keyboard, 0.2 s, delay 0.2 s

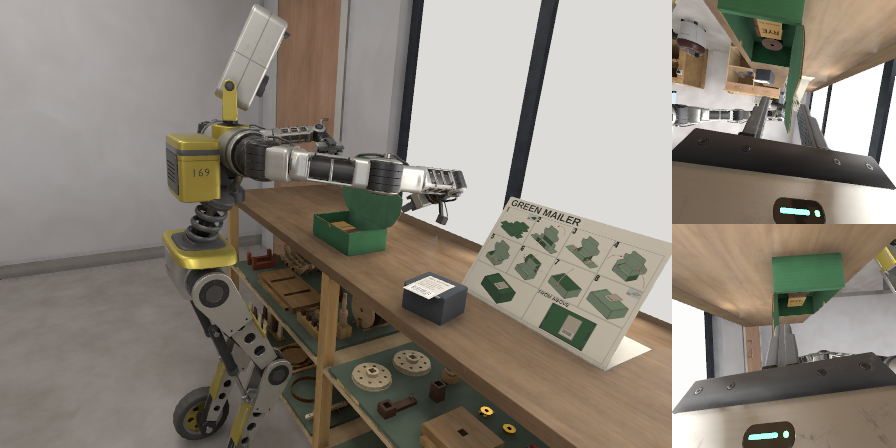R 245 349 1323, -47 57 68, -77 11 -63, 0. L 28 284 1679, 43 48 -76, 89 -6 46, 40. Base. Camera 1330, 2 30 95, 100 -6 0

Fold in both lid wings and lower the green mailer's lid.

R> d9 w7 i3 e2 j5 L> d22 f3 s22 k3 q1
